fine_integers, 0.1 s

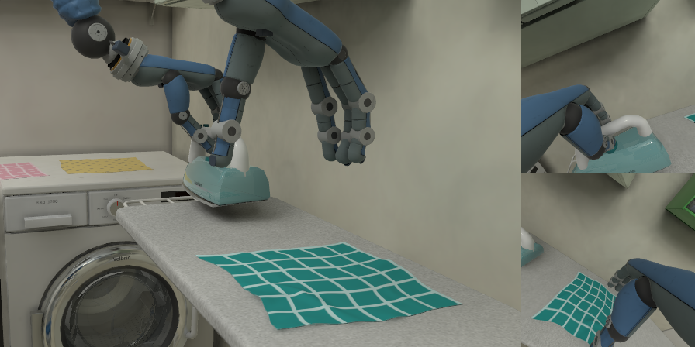R 718 -216 1081, 0 0 -100, 100 0 0, 145, tips 26 -10 198, 37 160 200, 7 162 199, -22 161 194. L 802 236 1033, 36 -18 -91, -93 -14 -34, 9, tips 26 -57 196, 36 -94 199, 8 -91 198, -22 -92 192. Camera 348 -928 1189, 42 89 -18, 90 -43 3
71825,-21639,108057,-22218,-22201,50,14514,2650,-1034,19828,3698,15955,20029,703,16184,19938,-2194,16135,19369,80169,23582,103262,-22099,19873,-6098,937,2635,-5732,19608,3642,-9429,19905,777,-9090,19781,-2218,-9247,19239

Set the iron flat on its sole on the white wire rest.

71826,-21662,108052,-22221,-22205,19,13635,2645,-515,19919,3700,15670,20070,703,15868,19946,-2195,15752,19369,80298,25384,104044,-23575,17487,-5749,0,2973,-8486,18574,3600,-7459,19163,729,-8524,19480,-2194,-9118,19201
